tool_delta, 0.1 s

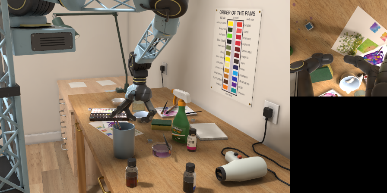R -23 505 1364, -2 100 1, -90 -2 43, 24, tips 0 -25 158, 30 124 157, 0 23 161, -30 123 159. Base. Camera 566, 0 27 96, 100 -1 0

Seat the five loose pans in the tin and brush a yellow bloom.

R513476501501499534501t500500501i500500500m500500500r500503498 B500500500
